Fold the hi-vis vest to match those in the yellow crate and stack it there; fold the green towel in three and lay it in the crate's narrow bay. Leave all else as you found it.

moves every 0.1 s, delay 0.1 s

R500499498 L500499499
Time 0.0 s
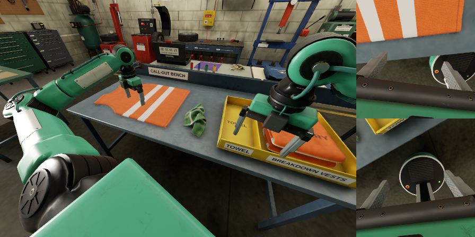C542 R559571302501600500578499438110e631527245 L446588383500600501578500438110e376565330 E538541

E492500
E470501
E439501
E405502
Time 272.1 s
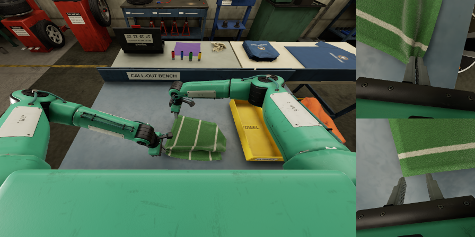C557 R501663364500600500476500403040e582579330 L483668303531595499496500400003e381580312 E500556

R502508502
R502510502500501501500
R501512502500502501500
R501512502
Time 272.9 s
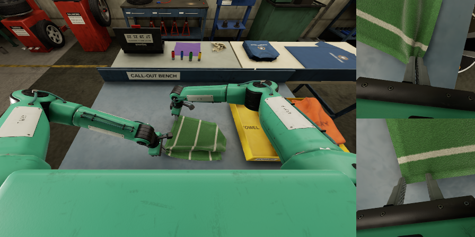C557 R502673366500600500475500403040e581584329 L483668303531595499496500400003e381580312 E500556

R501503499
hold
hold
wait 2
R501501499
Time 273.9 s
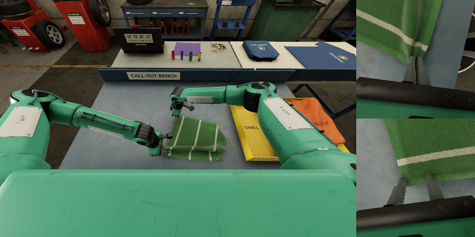C557 R502675366500600500474500403040e580585329 L483668303531595499496500400003e381580312 E500556

hold
hold
R501501499500500500495
R500501498
R500502497500500500492
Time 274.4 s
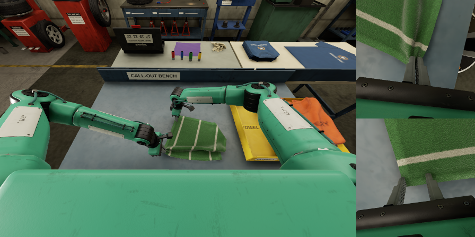C557 R502675366500600500474500403037e580586329 L483668303531595499496500400003e381580312 E500556

hold
R501501497500500500496
R501501496
R500502497500500500496
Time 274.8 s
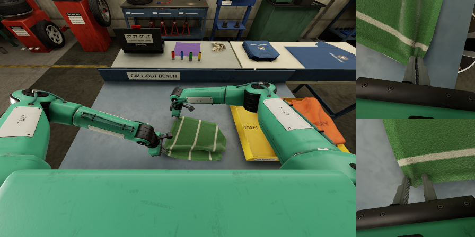C557 R502675365499600500475500403025e580586329 L483668303531595499496500400003e381580312 E500556

R500502497
R500501497500501500495
R501501497
R501502497500500500495
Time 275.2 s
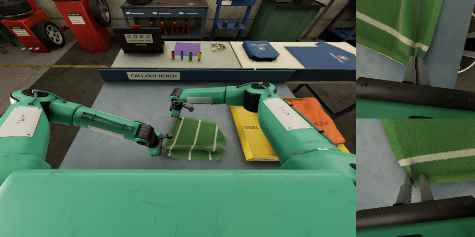C557 R501675365500600500474500403016e580586329 L483668303531595499496500400003e381580312 E500556

R501502497
R500501496500500500494
R500501495500500500494
R500502495
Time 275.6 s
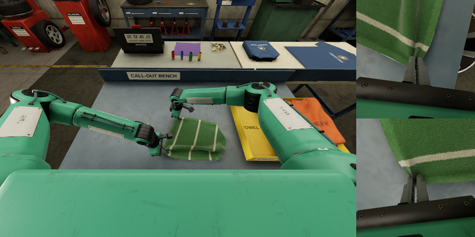C557 R501675364499600500474500403005e580586329 L483668303531595499496500400003e381580312 E500556

hold
hold
R501501498500500500490
hold
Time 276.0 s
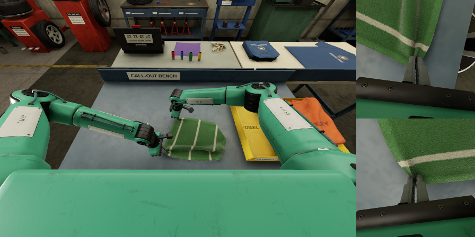C557 R501675363499600500474500403005e580586329 L483668303531595499496500400003e381580312 E500556

hold
R501495499499500499500 L500496499
R500488499499499498500 L501491499500499501500
R499479500500498498500 L502486499500498501500
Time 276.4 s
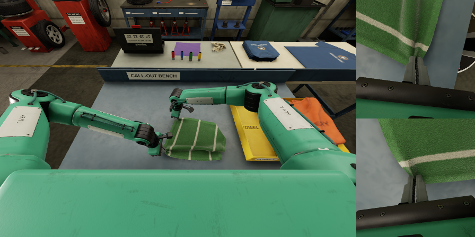C557 R501674363500600500474500403004e580585329 L483667303531595499496500400003e381580312 E500556

R500473500500497497500 L502482499500497500500
R501467501500497496500 L503477499
R500464500499496496500 L504474500500498500500
R501462502499496496500 L507471501e504482507
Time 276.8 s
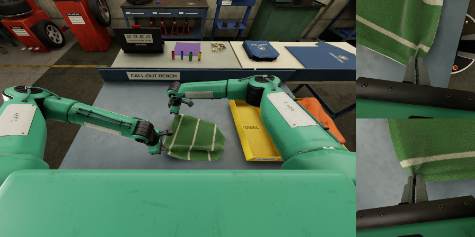C557 R501662363505600500478501402004e580579330 L484659303531595500499500400003e380576312 E500556

R502463504500496497500 L511469501e509480510
R503463505500496497500 L514467501
R505463505499496497500 L516466502
R505462506499497497500 L517465502
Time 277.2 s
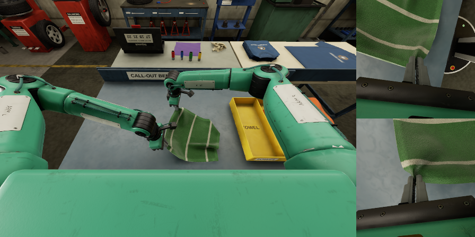C557 R501647366510600499484501401004e579570332 L488646304531595500500500400003e383568316 E500556

R505463506500496497500 L518464502
R504463505500496496500 L518463502
R503463504500496496500e496489501 L517463502e514476509
R503463504500497497500e495478502 L514464501e511475506
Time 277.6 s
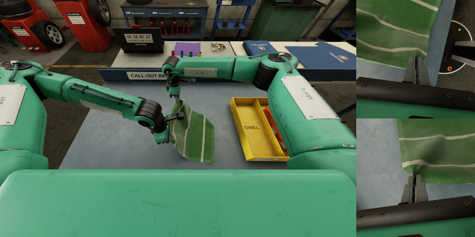C557 R503631368515599499489501401004e579561333 L495631306530595500499500400003e389560320 E500556

R502464503500497497500e496475501 L512464501e508477504
R501463502500497497500e494477500 L509464500e505479502
R500462501499497498500 L508463500e504478501
R500463500499498498500 L507464499e503480500
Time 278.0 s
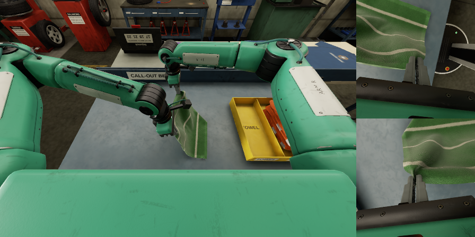C557 R503616370519598500493501400004e578552333 L499616306530595500500500400003e393550322 E500556

R501463500500498498500 L507464500e503480499
R501464501500498497500 L506464500e502479498
R501463500500498498500 L506463499e502478497
R500462500500498498500 L505462499
